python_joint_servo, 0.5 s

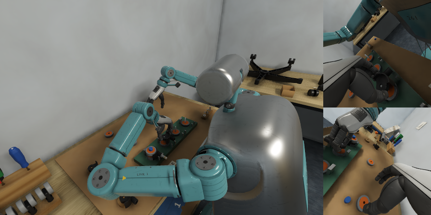R joints 101 33 -57 94 92 -82 -15, 599 -87 120, 0 0 -100, 30 96 0, 68, tips 15 5 124, 21 88 126, 4 88 125. L joints 98 36 -63 121 99 -76 -14, 446 42 85, 0 -1 -100, 13 99 0, 39, tips 15 -18 124, 22 -73 125, 4 -72 126. Torso joints 72. Base. Camera 79 534 630, 52 -67 -53, -81 -59 -4
right.servo_j([1.769, 0.573, -0.990, 1.640, 1.598, -1.424, -0.256])
right.gripper.move(0.068)
right.move_thumb(0.015, 0.005, 0.124)
right.move_index(0.021, 0.088, 0.126)
right.move_middle(0.004, 0.088, 0.125)
left.servo_j([1.716, 0.626, -1.092, 2.115, 1.723, -1.324, -0.251])
left.gripper.move(0.039)
left.move_thumb(0.015, -0.018, 0.124)
left.move_index(0.022, -0.073, 0.125)
left.move_middle(0.004, -0.072, 0.126)
torso.move(0.072)
base.move(0.000, 0.000, 0.000)

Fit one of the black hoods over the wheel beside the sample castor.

right.move_thumb(0.015, 0.006, 0.124)
left.servo_j([1.688, 0.633, -1.107, 2.122, 1.695, -1.308, -0.263])
left.gripper.move(0.024)
left.move_thumb(0.016, -0.031, 0.122)
left.move_index(0.021, -0.065, 0.124)
left.move_middle(0.004, -0.067, 0.125)
